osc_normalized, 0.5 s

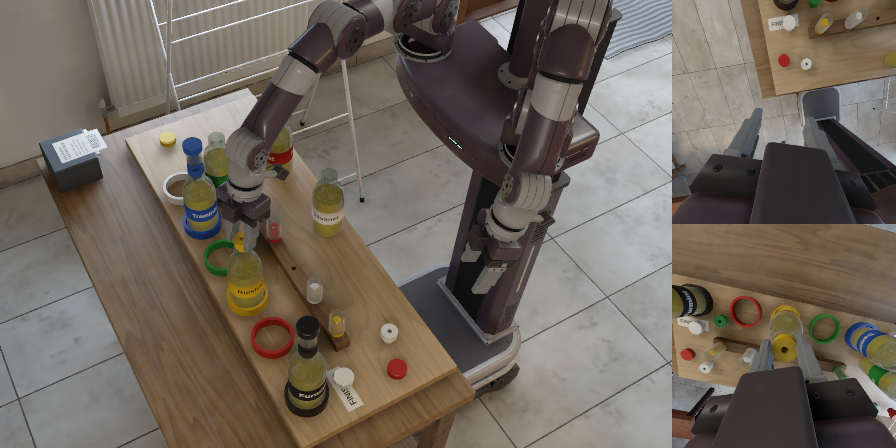R 610 4 238, 15 7 -99, 38 -93 -1, 35. L 305 346 336, 19 -8 -98, -35 -94 1, 60. Base. Camera 985 925 1478, -35 -54 -77, -86 51 4

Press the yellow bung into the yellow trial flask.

[0.001, 0.001, -0.051, -0.001, -0.006, 0.000, 1.00, 0.000, 0.000, 0.000, 0.000, 0.000, 0.000, -0.28, 0.000, 0.000, 0.000]
